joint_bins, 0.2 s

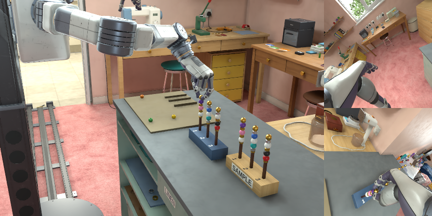R joints 81 70 -92 113 47 -87 102, 521 -414 174, 1 1 -100, 57 -82 0, 7, tips 16 35 124, 24 56 125, 6 57 125, -10 41 57, -22 41 51. L joints 79 74 -51 117 69 -96 52, 500 375 385, 0 0 -100, -96 -29 0, 96, tips 15 12 123, 21 -106 124, 4 -106 125, -13 -107 122, -28 -104 102. Torso joints 760. Base. Camera -22 -1452 591, 33 87 -37, 93 -36 0

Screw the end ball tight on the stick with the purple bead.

123 106 137 104 148 84 188 0 128 128 128 128 128 128 128 128 128 128 129 127 128 128 128 128 128 128 129 128 128 128 255 128 128 128 128 128 128 128 128 128 128 128 128 128 128 128 128 128 128 128
